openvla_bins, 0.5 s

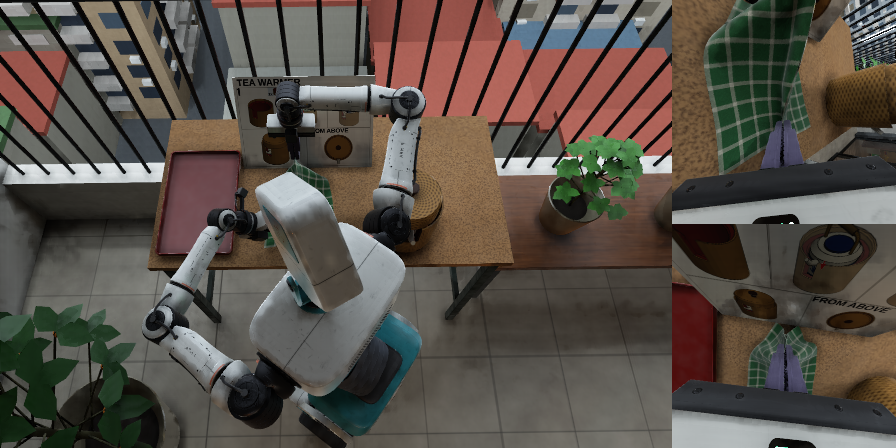R -124 -210 1432, -1 43 90, 100 -1 2, 2. L -121 15 1432, 69 10 72, 70 -31 -64, 2. Base. Camera 1335, -1 -43 -90

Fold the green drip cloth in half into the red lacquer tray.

128 128 127 128 128 128 5 129 126 121 129 117 133 2 128 128 128
